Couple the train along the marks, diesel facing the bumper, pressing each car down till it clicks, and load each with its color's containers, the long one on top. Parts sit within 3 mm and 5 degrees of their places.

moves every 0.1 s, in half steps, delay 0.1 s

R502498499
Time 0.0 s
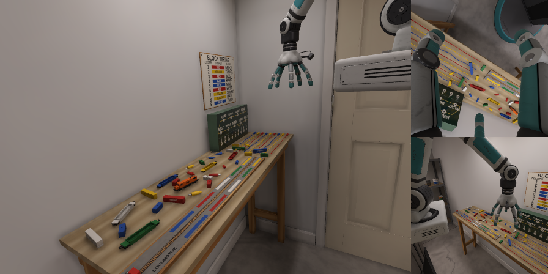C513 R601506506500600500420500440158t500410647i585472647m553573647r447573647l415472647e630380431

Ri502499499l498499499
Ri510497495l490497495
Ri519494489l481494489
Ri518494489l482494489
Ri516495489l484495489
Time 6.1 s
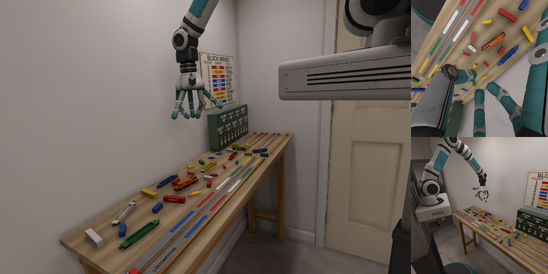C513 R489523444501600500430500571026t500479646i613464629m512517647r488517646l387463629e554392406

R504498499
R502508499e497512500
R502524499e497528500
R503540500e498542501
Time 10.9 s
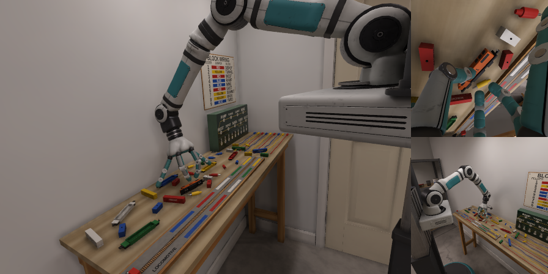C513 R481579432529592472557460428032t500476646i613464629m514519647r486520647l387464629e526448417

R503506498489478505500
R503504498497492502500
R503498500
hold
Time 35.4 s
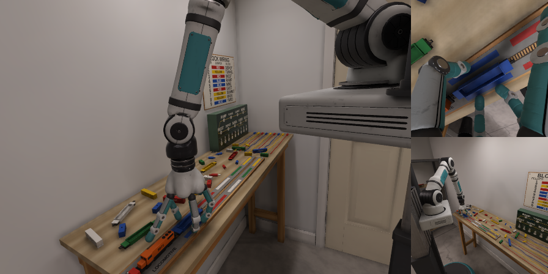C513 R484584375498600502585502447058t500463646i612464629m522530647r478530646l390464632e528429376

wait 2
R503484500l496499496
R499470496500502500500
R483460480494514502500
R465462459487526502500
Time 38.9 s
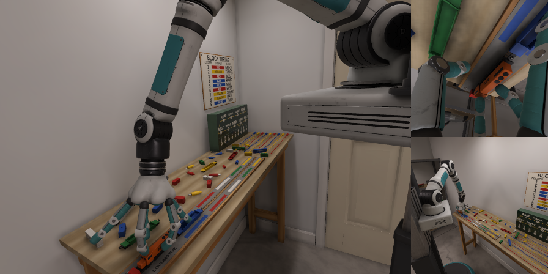C513 R464580353490596472554481418060t500463646i613464629m522530647r478532645l389464631e524434375

R504520495501500504500i494499504r497496505
R502514496504500502500i493499505
R501508494506500501500i499498499r498497503
R502502496508500501500i501498497
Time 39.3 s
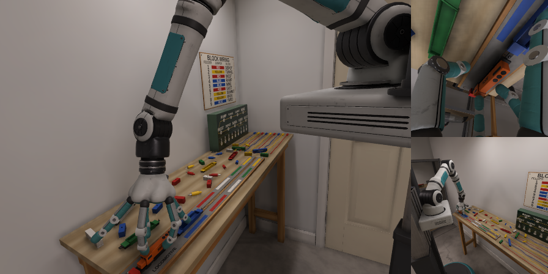C513 R464579353491596473554482418059t500463646i608464633m522530647r477530648l389464631e525434375

R502496499510500500500i504497495
R505486506507502500500i505497494r497499501
R510476517504506499500t500501500i506499494m499499500r504493499l498499498
R525474548504522495500t500505500i506500495m497496500r509492497
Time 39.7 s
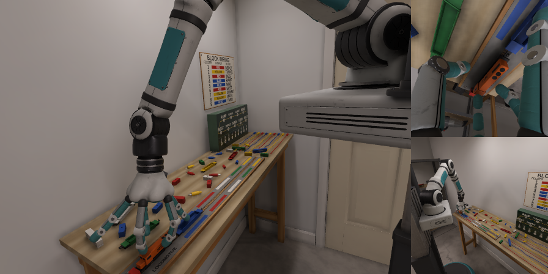C513 R464578354492597477552484416059t500463646i607463634m522530647r475528650l389464631e526432373

R538482581502538489500t500508500m495493500r510492497
R545490600501548487500t500511500m493491500
R547494607501552487500t500502499m499498499r504496498
R548496608502554489500t500509496i501500499m495493497r506492496l501500501
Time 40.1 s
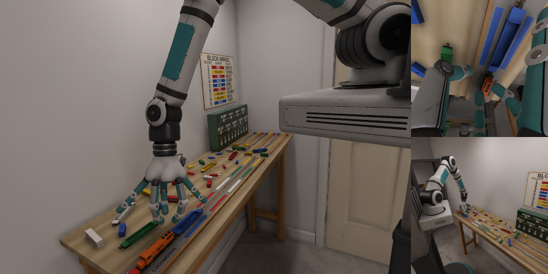C513 R472574371493598480525482405038t500472647i610464632m517523647r485520647l389464630e529426381

R550496610502552489500t500502500i503500497m499498500r501500500l499500499
R550496610502552489500m498498501
R550498610503552488500t500500502m499499501r498503502
R550498610505552489500t500503499i503499497m498497499r502497499
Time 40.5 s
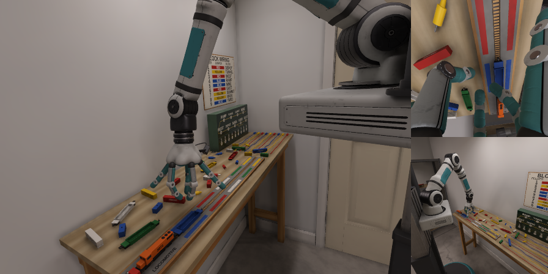C513 R482574395494598483486482403033t500475646i609465633m515521646r487518646l389464631e534423393

R551498609503552490500t500512494i500499500m493491495r506491495l501500501
R550498610503552490500t500501500i504499496m499500500r499500500l498499498
R550500610503552490500t500503499i502499498m498498499r501498499l499500499
R550500610503550490500t500494504i504499496m503504503r496506503l497499497
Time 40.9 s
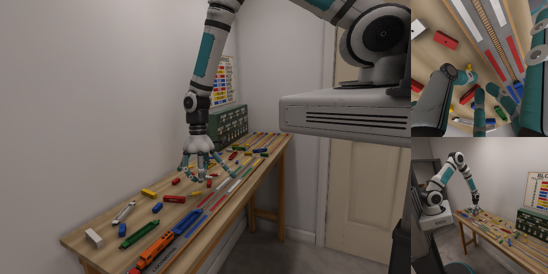C513 R492573419495599487449486415022t500481644i609465632m511516644r490514644l390464632e539421405

R550500610504550492500r497504502
R550498610504552492500l497499497
R550500610504552492500l497499497
R550500610504552492500
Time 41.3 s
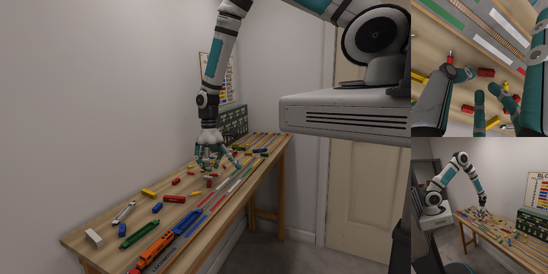C513 R502574442496599490420491441031t500477647i609465632m513519647r486519646l389464631e545422418

R548502608505552494500
R548500608505552494500
R550502610504552495500
R550502610505552496500
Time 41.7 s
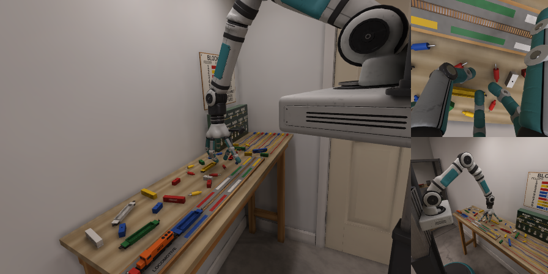C513 R514574469498600493402497480031t500476647i609465632m514519647r486519646l389464631e553426431

R548504608506554495500
R550506607506554495500
R547510607505554496500
R545514600505550496500
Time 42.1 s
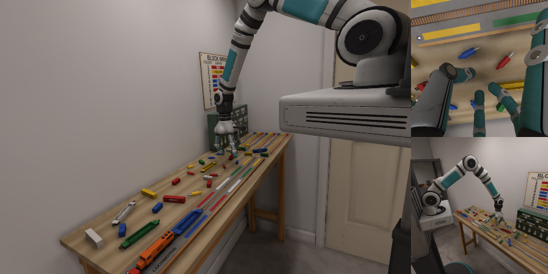C513 R522576489499600497401499515031t500476647i609465632m514519647r486519646l389464631e557430439

R542520588505544496500
R529524558504530499500
R514526529503514500500
R503516508
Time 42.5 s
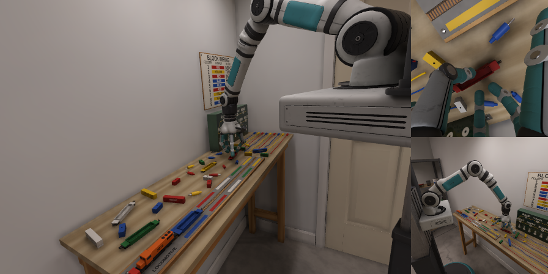C513 R529580505500600499409500541031t500476647i609465632m514519647r486519646l389464631e561439448

R501504502
hold
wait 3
R500498497
hold
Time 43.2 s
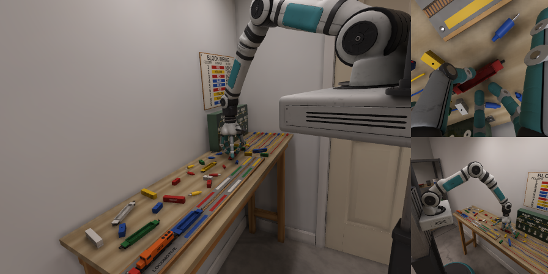C513 R529582506500600500409500542031t500476647i609465632m514519647r486519646l389464631e561441449

hold
R502500499
hold
R502500499
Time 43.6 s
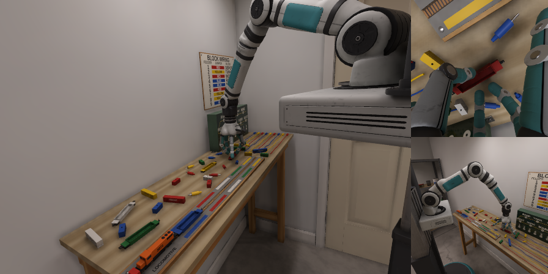C513 R529582506500600500409500542031t500476647i609465632m514519647r486519646l389464631e561441449

R500508497
R500516497
R500520497
R500516500t500502500m499498500r501499500
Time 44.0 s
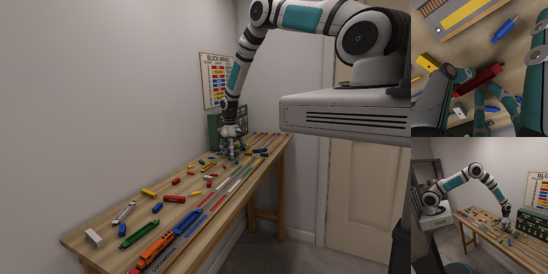C513 R529585505500600500409500542031t500476647i609465632m514519647r486519646l389464631e561442449

R502512499t500505500m497496500r503496500
R502506499t500505500
Rt500505500m497496500r503496500
Rt500505500m497496500r503496500
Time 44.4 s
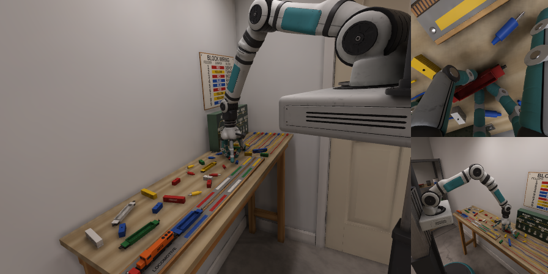C513 R529587505500600500409500542023t500481647i609465632m511516647r488516647l389464631e560444450

Rt500501500m497495500r502498500
Rt500504498i502499498m498497498r502498498l499500499
Ri501500499l501500501
Ri499500500m499499498r501498498l502501502
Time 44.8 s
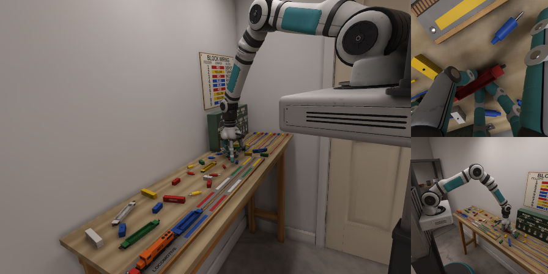C513 R529587505500600500409500542021t500481647i609465633m510515647r490515647l390464632e560444450

R503496500r500498499
R502480499
R500464493500496500500t500503498i502499498m499497498l501500501
R491458464500472500500
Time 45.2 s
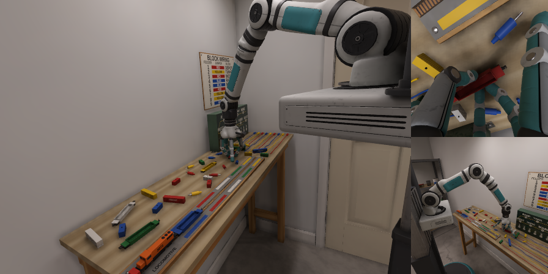C513 R529583505500600500409500541021t500482647i605466636m510515647r489515646l391465633e561441449

R484466433500444500500
R478476412500426500500
R477484406500418500500
R475490404500418500500
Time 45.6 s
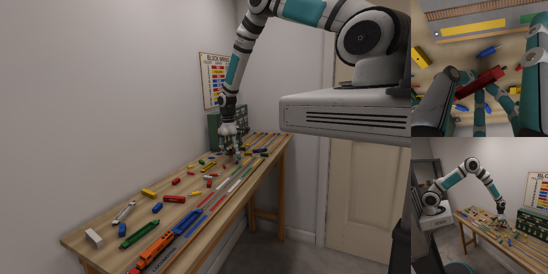C513 R524578489500600500400500493021t500482647i604466636m510515646r489515646l391465633e558432440

R477494403500418500500m500498499l501500501
R477496403498418501500
R477496403498418501500
R477496403500418500500
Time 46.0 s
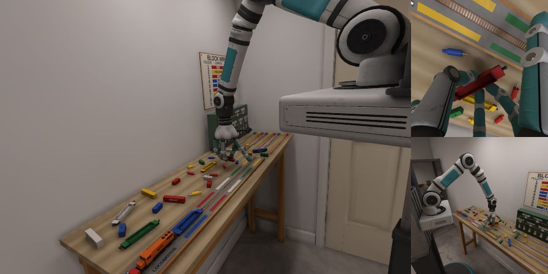C513 R519577471500600500418500443021t500482647i604466636m511515646r489515646l392465634e554427433

R476496402500418500500
R476498402499420498500
R477498403497420500500
R475498404498418501500
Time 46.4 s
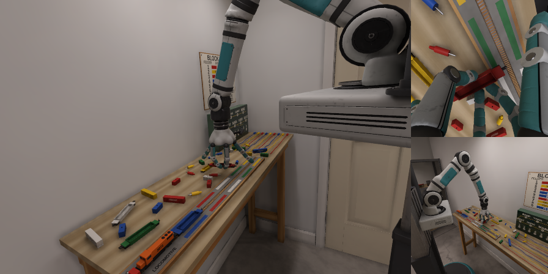C513 R513577447501600500472500404021t500482647i604466636m511515646r489515646l392465634e547422420

R477498403498418501500
R477500403498418501500
R477500403498418501500
R477502403500418500500
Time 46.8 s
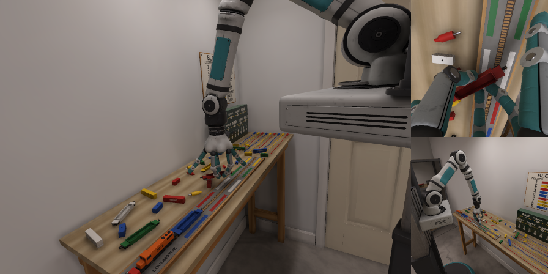C513 R508577426500600500532500405021t500482647i604466636m511515646r489515646l392465634e542420409

R478504405500420500500
R478506412498422501500
R483508421498430501500
R487514445498452501500
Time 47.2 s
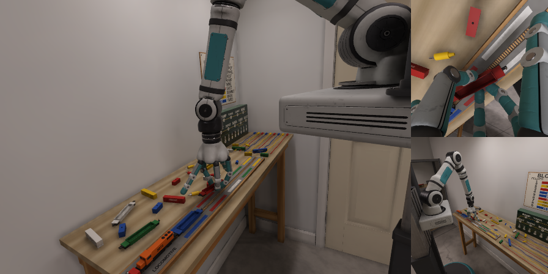C513 R503579408500600501578500438021t500482647i604466636m511515646r489515646l392465634e537421398

R493518470498476501500m501497500
R499512488498492501500
R503504498
hold
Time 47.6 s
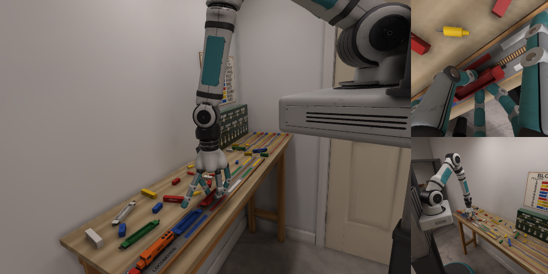C513 R501582404500600500585500447021t500482647i604466636m511515647r489515646l392465634e534423396

hold
R501500502497502500500
R501502504
R502504503
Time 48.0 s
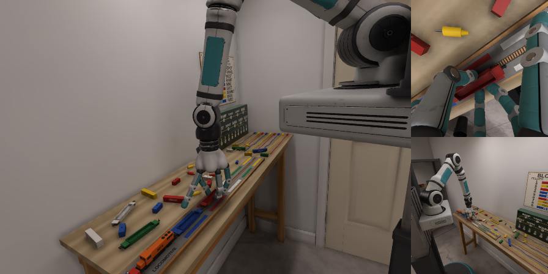C513 R502582404500600499584499446021t500482647i604466636m512515647r490515646l392465634e534423396

R503504500499500498500m499498499r499497499
R503504500
R503504500
hold
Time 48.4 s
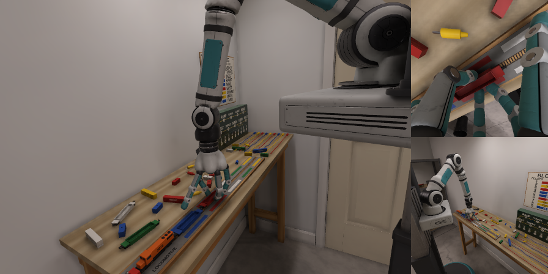C513 R501583404501600498584498446021t500482647i604466636m511515647r489515646l392465634e533424397

R503502500t500503499i503499498r500498499
Rt500501500i501500499m500499500r500499500
Rt500499500i501500500m500501500r499500500
Ri499500501r499500500
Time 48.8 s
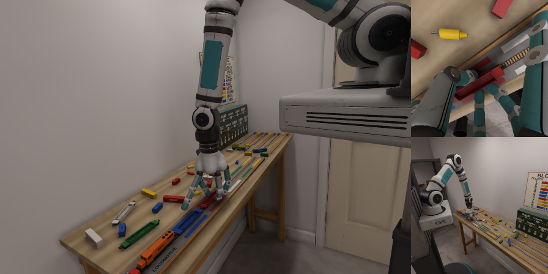C513 R501584404501600498584498446022t500482647i605466636m511515647r489515647l392465634e533425397

Rt500498500i498500501m501501500r499501500
Rt500498500i499500501
Rt500496500m503503500r498503500
Rt500491500i503499497m506507500r496505500l498500499
Rt500487500i505499496m508510500r494508500l497499497
Rt500483500i507498494m507510500r493509500l496499496
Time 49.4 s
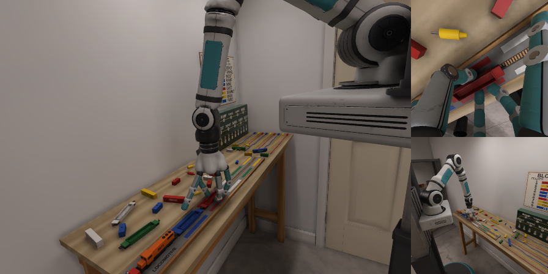C513 R502584404501600498584498446032t500476646i605465636m514520647r486519646l392465634e533425397

Rt500482500m507509500r493510500
Rt500481499i503499497m506508500r493510500
Rt500489500i502500498m507509500r493510500
Rm508511500r493510500
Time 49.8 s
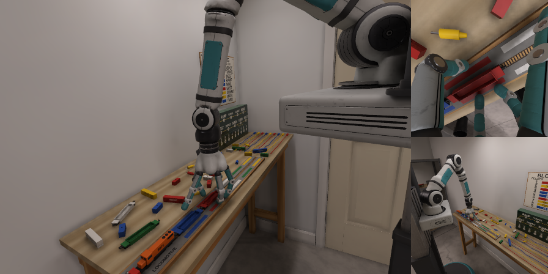C513 R502584404501600498584498446064t500454646i611464631m522530646r478530646l392465634e533425397

Rt500496501i503499497m510514500r493510500
Rt500494501m511515499r493510500
Rt500493501m507510500r494508500
Rm502504500
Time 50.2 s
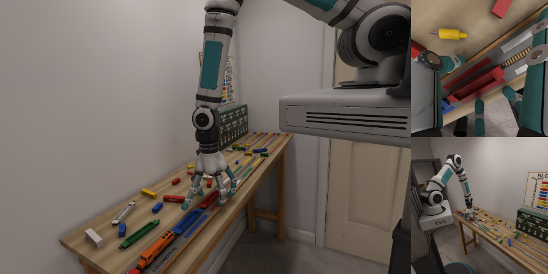C513 R502584404501600498584498446086t500449646i611464631m531543646r471540647l392465634e533425397

Rt500497500m499499500
Rm499498500
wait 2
R502498499t500504500i502500498m498497500r502497500l495499495
R502498496t500507500m496495500r504494500
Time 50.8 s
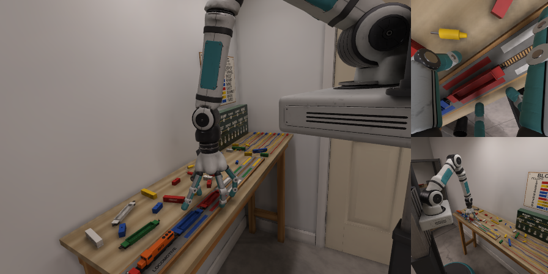C513 R501584404501600498584498446096t500444647i611464631m533545646r467545647l392465634e533425397

R502498496501500502500t500510500m494492500r506492500
Rt500511500i502499498m493491500r507491500
R502498499t500511500m493491500r507490500
R500498497t500512500m493491500r507490500
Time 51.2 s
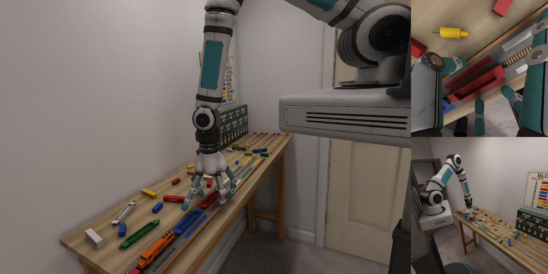C513 R501584404500600499584499446072t500457647i611464631m526536646r475535647l392465633e533425397

Rt500512500m493491500r507490500
R500498497t500512500m493491500r507490500
Rt500511500m493490500r507490500
Rt500501499m494491500r503496500
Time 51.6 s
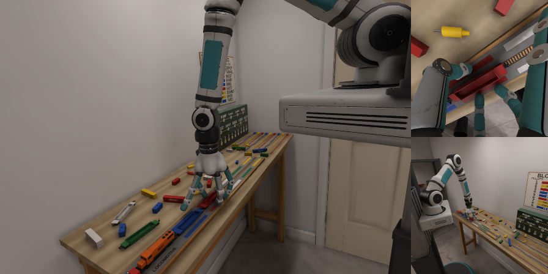C513 R501584403500600499584499446046t500468648i611464631m518526647r483524647l392465633e533425396

R505498496m497496500r503496500
R504500495m497496500r502497500
R502498496t500508498i500500499m500499499r502498499l497499497
R500498497i499500501l498499498
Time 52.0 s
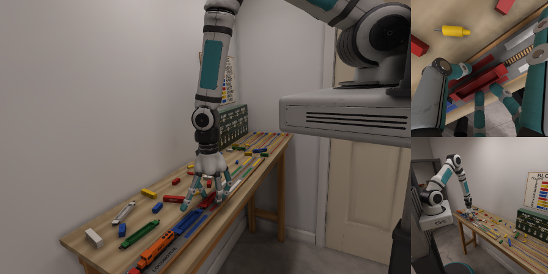C513 R501584403500600499584499446040t500467647i611464631m515521647r485520647l392465633e533425396

Ri498501502l499499499
R500498497501500502500m500501500l500499500
Rt500499501i504499496m500501501r500500501l495498495
R502498496t500501501m499499501
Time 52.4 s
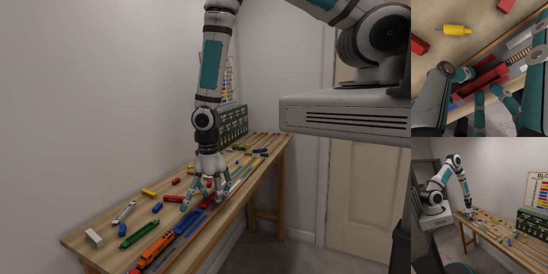C513 R500584402500600499584500446034t500475645i609465633m515521646r486519646l392465634e533425395

Rt500501500i502499498m499499500r501499500l496499497
Rt500500501i503499497m500499500r500499500l496499496
Rt500501500m499499500r501499500l497499497
R502498499t500502499i501500499m499498499r501498499l500501500
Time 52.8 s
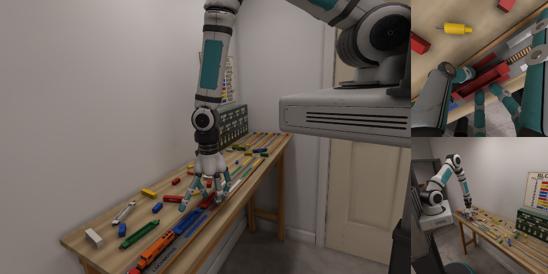C513 R500584402500600499584500446033t500475646i610464632m515520646r486519647l389464631e533425395

R500496497t500501500i503499497m499500500r500499500l499500499
R500494497t500502499i501499499m499499499r501498499l502501502
Ri500500499l504501504
R504498499t500501501i503499497m499498501r502498501l499499499
